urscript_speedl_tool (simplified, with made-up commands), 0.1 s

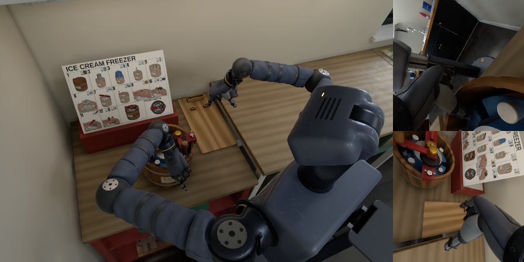R 156 781 772, 29 95 7, -93 27 24, 68, tips 15 -10 124, 15 102 125, 6 44 74, -10 40 66, -21 39 60. L -3 911 494, 39 91 11, -27 -1 96, 69, tips 15 11 123, 15 -104 124, 6 -44 74, -9 -40 66, -21 -39 60. Base. Camera 1063, 5 78 62, 100 -6 0

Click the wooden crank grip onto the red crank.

right: speedl(in_tool([0.000, 0.000, 0.000, 0.00, 0.00, 0.00]), a=5)
right: rq_move(74)
right: set_thumb([0.000, 0.000, 0.000])
right: set_index([0.000, 0.000, 0.000])
right: set_middle([0.000, 0.000, 0.000])
right: set_ring([0.000, 0.000, 0.000])
right: set_little([0.000, 0.000, 0.000])
left: speedl(in_tool([0.006, 0.000, 0.011, 0.00, 0.00, 0.00]), a=5)
left: rq_move(71)
left: set_thumb([0.000, 0.000, 0.000])
left: set_index([0.000, 0.000, 0.000])
left: set_middle([0.000, 0.000, 0.000])
left: set_ring([0.000, 0.000, 0.000])
left: set_little([0.000, 0.000, 0.000])
set_base([0.000, 0.000, 0.00])
